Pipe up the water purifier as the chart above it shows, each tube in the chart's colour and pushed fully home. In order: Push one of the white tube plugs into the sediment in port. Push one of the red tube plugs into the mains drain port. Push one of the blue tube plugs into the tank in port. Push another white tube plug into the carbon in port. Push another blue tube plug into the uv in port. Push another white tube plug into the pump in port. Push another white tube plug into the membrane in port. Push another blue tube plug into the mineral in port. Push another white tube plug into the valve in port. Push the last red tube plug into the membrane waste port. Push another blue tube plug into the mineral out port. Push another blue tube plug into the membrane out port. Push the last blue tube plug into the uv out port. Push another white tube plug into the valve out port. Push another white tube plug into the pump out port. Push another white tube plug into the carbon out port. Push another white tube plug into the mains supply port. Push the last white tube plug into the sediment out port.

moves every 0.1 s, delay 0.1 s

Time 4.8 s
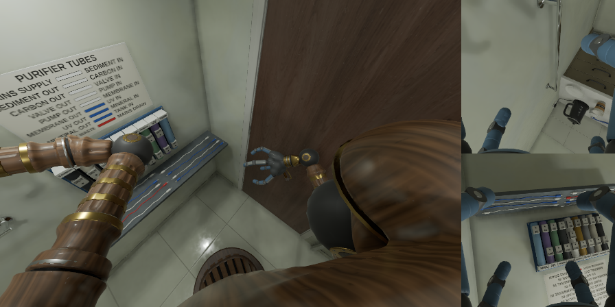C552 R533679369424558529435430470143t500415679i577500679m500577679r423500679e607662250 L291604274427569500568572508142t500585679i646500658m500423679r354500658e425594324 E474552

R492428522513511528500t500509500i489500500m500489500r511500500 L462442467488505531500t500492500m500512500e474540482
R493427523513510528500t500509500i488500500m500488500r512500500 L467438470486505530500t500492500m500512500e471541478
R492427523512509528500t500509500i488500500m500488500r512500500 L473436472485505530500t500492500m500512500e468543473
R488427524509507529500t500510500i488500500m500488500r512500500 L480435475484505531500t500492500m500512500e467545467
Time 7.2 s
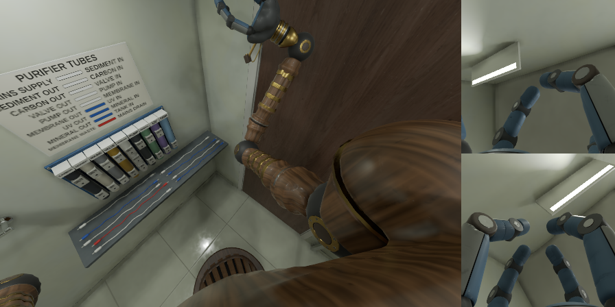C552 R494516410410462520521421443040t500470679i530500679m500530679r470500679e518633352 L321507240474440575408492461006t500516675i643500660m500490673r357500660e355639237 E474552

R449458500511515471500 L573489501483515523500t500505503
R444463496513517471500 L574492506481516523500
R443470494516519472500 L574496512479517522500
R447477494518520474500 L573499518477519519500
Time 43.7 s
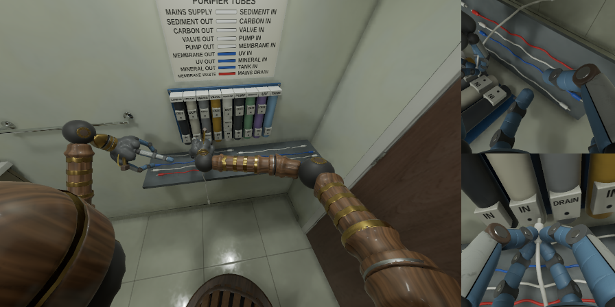C544 R457649421476540588557580479008t500487678i514502678m498514679r486500679e572605329 L407638378546583532480545413025t500522679i646500658m500478679r354500658e373654282 E515544

R500497506
R499498506
R500499506t500514491i478498486m502478486r522500486
R500499507t500516490i475498484m502475484r525500484
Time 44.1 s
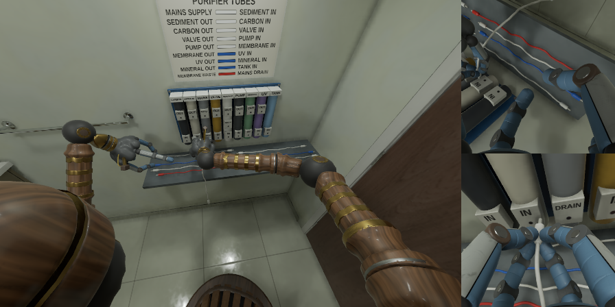C544 R456649423474541587557580480008t500487678i514503678m498514679r486500679e573604330 L407638379546583532480545413025t500522679i646500658m500478679r354500658e373654283 E515544

Rt500518489i473497482m502472482r528500481
R501499507500500500500t500519488i472497481m503471480r529500480
hold
hold
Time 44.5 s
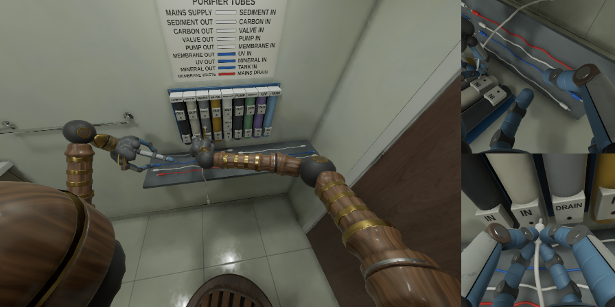C544 R456649424473541587557579480007t500487678i513503678m497514678r486500679e573604330 L407638379546583532480545413025t500522679i646500658m500478679r354500658e373654283 E515544

R501499504
R502499502
R502500497
R502499493
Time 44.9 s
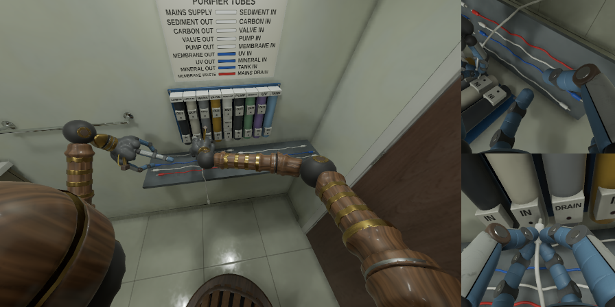C544 R456649423473541587557579480007t500487678i513503678m497514678r486500679e573604330 L407638379546583532480545413025t500522679i646500658m500478679r354500658e373654283 E515544

R502499491t500517490i475497484m503474484r526500483
R502498491t500513492i480497488m503479487r521500487
hold
Rm502479487
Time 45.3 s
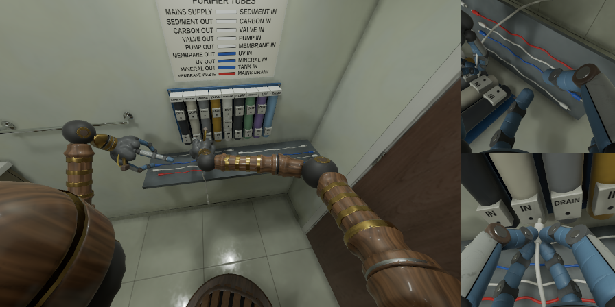C544 R457649420473541587557580480008t500487678i514502678m498514679r486499679e575604329 L407638378546583532480545413025t500522679i646500658m500478679r354500658e373654282 E515544

hold
hold
hold
hold
R501499501500499501500
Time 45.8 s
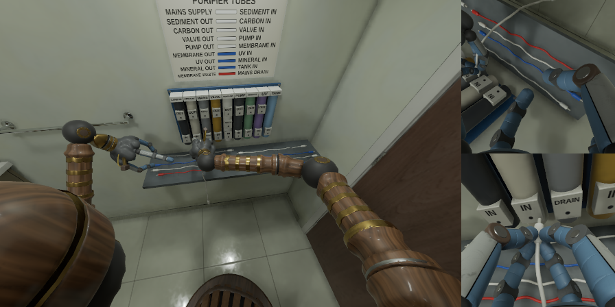C544 R457649420473541587557579480008t500487678i514502679m498514679r486499679e575604329 L407638378546583532480545413025t500522679i646500658m500478679r354500658e373654282 E515544

R500499505
R500499507501499500500
R499499508
R500499507
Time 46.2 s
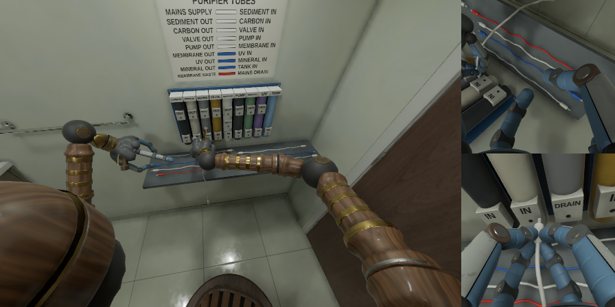C544 R457649422472540587557580481008t500487678i514502679m498514679r486499679e575604329 L407638378546583532480545413025t500522679i646500658m500478679r354500658e373654282 E515544

R501498507t500514491i478498486m503478486r522500486
R500499507t500516490i476498484m503475484r525500484
Rt500518489i473497482m503472482r528500481
R501499507t500519488i472497481m503471480r529500480
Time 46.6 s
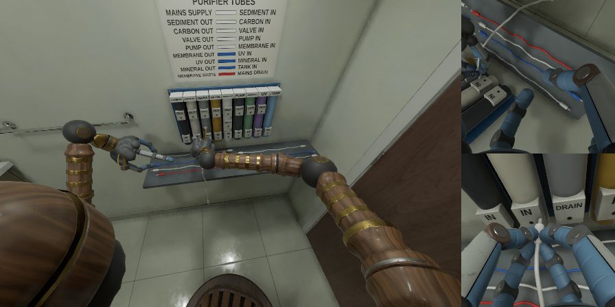C544 R456649424472540587557580481008t500487678i513503678m497514678r486500679e574604330 L407638379546583532480545413025t500522679i646500658m500478679r354500658e373654283 E515544

hold
hold
R502499505
R502499502
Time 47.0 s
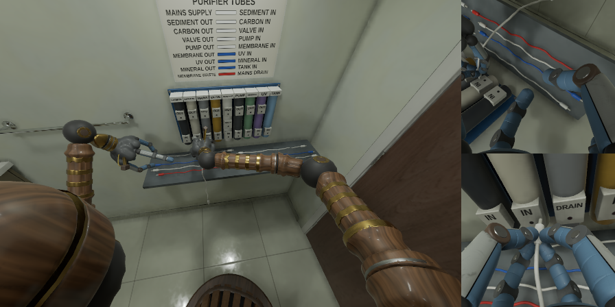C544 R456649424472541587557580481007t500487678i513503678m497514678r486500679e574604330 L407638379546583532480545413025t500522679i646500658m500478679r354500658e373654283 E515544

R502499498
R503499493
R502499491
R502498491t500514492i479498487m503479487r522501486
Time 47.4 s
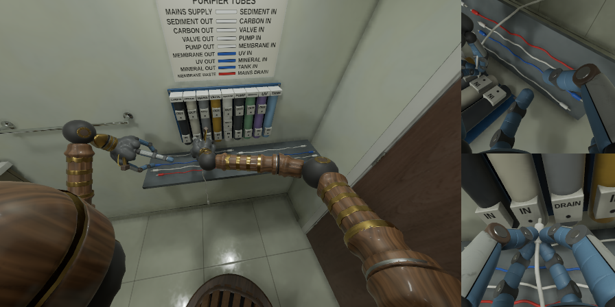C544 R457650421472540587557580481007t500487678i513502678m497514678r486499679e575604329 L407638378546583532480545413025t500522679i646500658m500478679r354500658e373654282 E515544

Ri480498488r521501487
hold
Rt500514492
hold
hold
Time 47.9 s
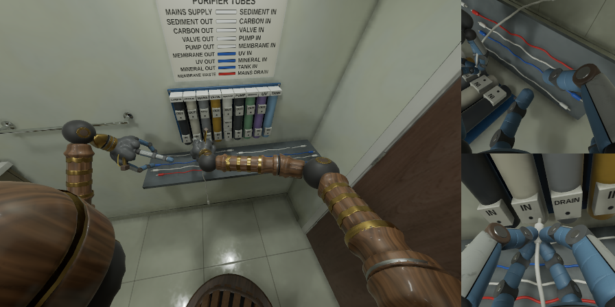C544 R457649420472540587557580482008t500487678i514502678m498514678r486499679e576605329 L407638378546583532480545413025t500522679i646500658m500478679r354500658e373654282 E515544

hold
R500499501
R500499505500499500500
R499498507
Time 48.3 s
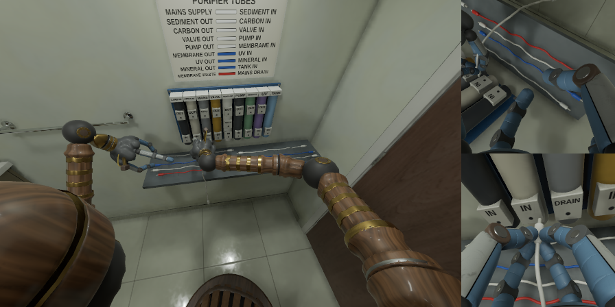C544 R457649421472540587557580482008t500487678i514502678m498514678r486499679e575605329 L407638378546583532480545413025t500522679i646500658m500478679r354500658e373654282 E515544

R499498508
R500499507
R501498508501500500500t500514491i478497486m503478486r523501486
R501499508t500516490i476497484m503475484r525500483
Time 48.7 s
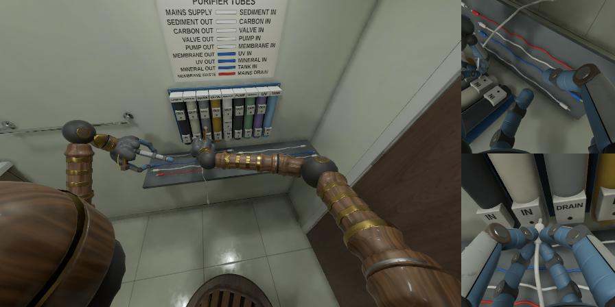C544 R456649424471540587558580482008t500487678i513503678m497514678r486500679e574604330 L407638379546583532480545413025t500522679i646500658m500478679r354500658e373654283 E515544

Rt500518489i474497482m503472482r528500481
Rt500519488i473497481m503471480r529500480
hold
hold
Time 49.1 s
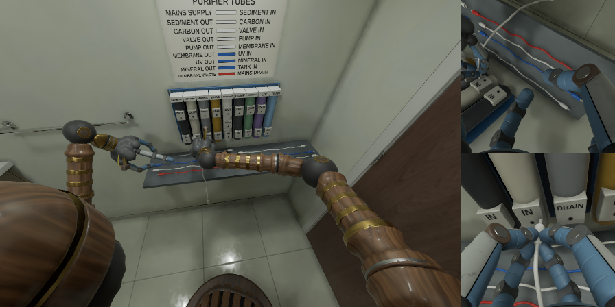C544 R456649424471540587558580482007t500487678i513503678m496514678r485500679e574604330 L407638379546583532480545413025t500522679i646500658m500478679r354500658e373654283 E515544

R502499505
R502499502
R503499498
R503499494
R503499491
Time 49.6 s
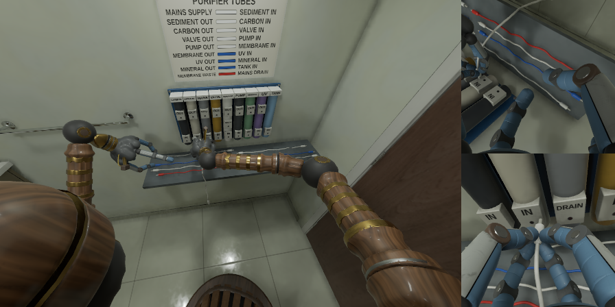C544 R456649423471540587558580482007t500487678i513503678m497514678r486499679e575604329 L407638379546583532480545413025t500522679i646500658m500478679r354500658e373654283 E515544

R502498491t500514492i480497488m503478487r522501487
R501498494t500513492m503479487r521501487
hold
Rm503479487
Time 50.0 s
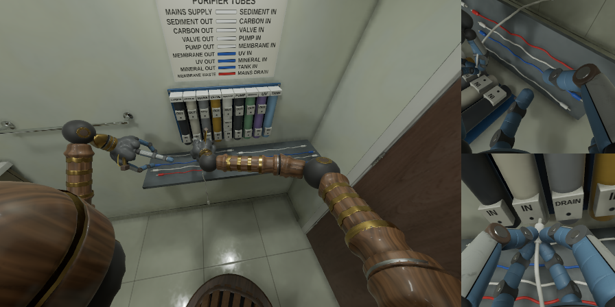C544 R457649420471540587558580483008t500487678i513503678m497514678r486499679e576605329 L407638378546583532480545413025t500522679i646500658m500478679r354500658e373654282 E515544

hold
hold
hold
R499499498
R497500498500499500500
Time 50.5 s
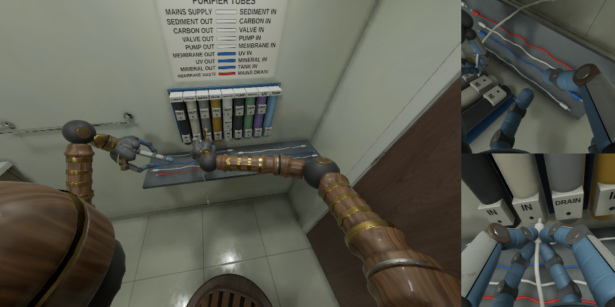C544 R457649420471540587558580483008t500487678i513503678m497514678r486499679e576605329 L407638378546583532480545413025t500522679i646500658m500478679r354500658e373654282 E515544

R494501497
R493502496500498500500
R494501496
R496500498
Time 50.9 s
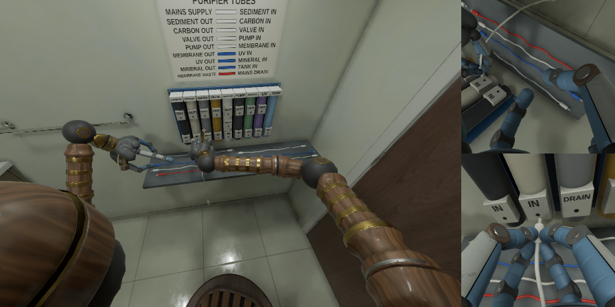C544 R454650419469540586558580484008t500487678i513503678m497514678r486499679e575605329 L407638378546583532480545413025t500522679i646500658m500478679r354500658e373654282 E515544

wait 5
R501498498
hold
hold
hold
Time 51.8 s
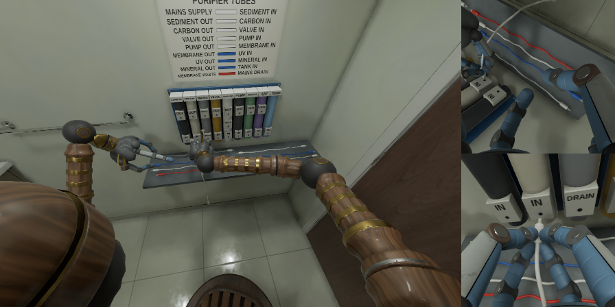C544 R453650419469540586558580484008t500487678i513503678m497514678r486499679e574605329 L407638378546583532480545413025t500522679i646500658m500478679r354500658e373654282 E515544

R500499501499500500500
R499499504
R499499507
R499499508
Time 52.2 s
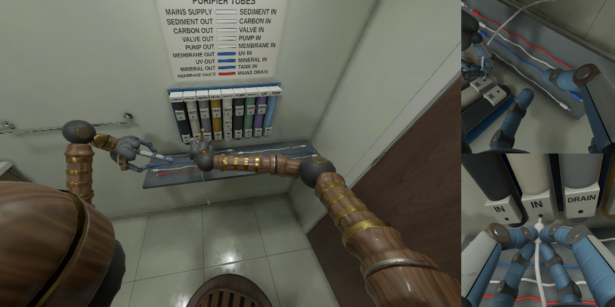C544 R452651421469541586558580483008t500487678i513503678m497514678r486499679e573605329 L407638378546583532480545413025t500522679i646500658m500478679r354500658e373654282 E515544

R500498506
R500498504
Rt500514492i479497487m503478487r523501486
Rt500516490i476497484m503475484r526501483
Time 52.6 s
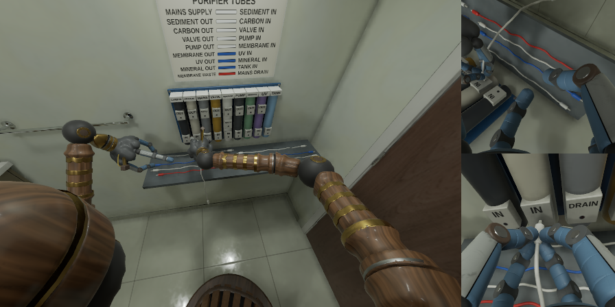C544 R452651423469541586558580483008t500487678i513503678m497514678r486499679e572604330 L407638378546583532480545413025t500522679i646500658m500478679r354500658e373654283 E515544

Rt500518489i473497482m503472482r528501481
Rt500519488i472497481m503471481r529501480
hold
R501499502
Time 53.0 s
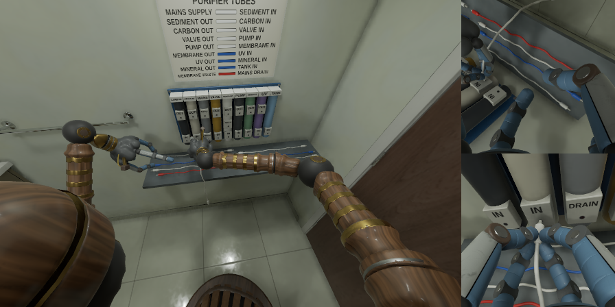C544 R452651423469541586558580483007t500487678i513503678m497514678r486499679e571604330 L407638379546583532480545413025t500522679i646500658m500478679r354500658e373654283 E515544

R500499506
R500499510
R500499514
R500499516
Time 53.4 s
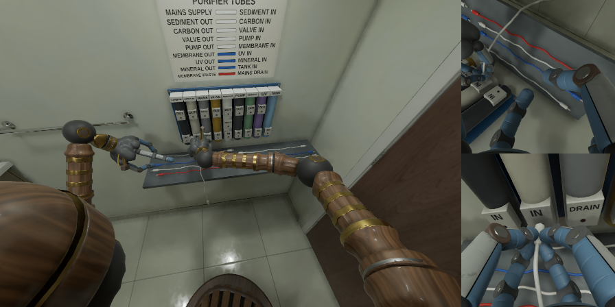C544 R452651425469541586558580483007t500487678i513503678m496514678r485499679e570604331 L407638379546583532480545413025t500522679i646500658m500478679r354500658e373654283 E515544

R499499518
R499499516
R500499512
R501499507
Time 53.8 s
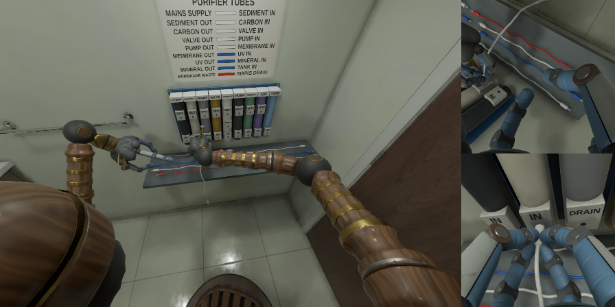C544 R451651428469541585558579483007t500489677i512504678m495515679r485500679e569603332 L406638379546583532480545413025t500522679i646500658m500478679r354500658e373654284 E515544

R502499501
R502499497
hold
R501499498 L501498497
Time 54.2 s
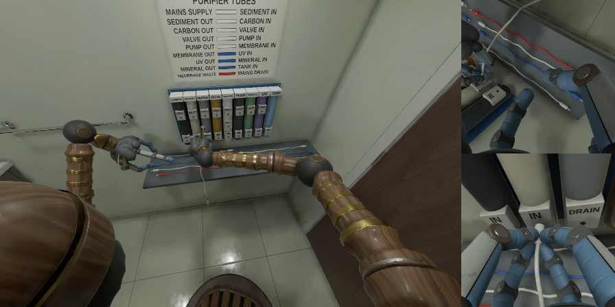C544 R452651426469541586558580483007t500488678i513504678m496515679r486500679e571604330 L407638379546583532480545413025t500522679i646500658m500478679r354500658e373654282 E515544

hold
Ri474496482m504471481r529500481
Rt500512493i481496488m504479487r521500487
hold
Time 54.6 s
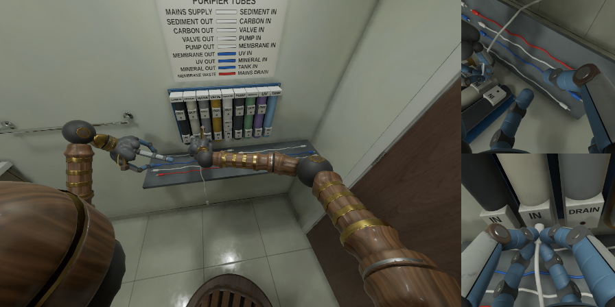C544 R452651426469541586558580483007t500488678i513503678m496514679r486499679e571604330 L407638378546583532480545413025t500522679i646500658m500478679r354500658e373654282 E515544

hold
Rt500513492
R501498497
hold
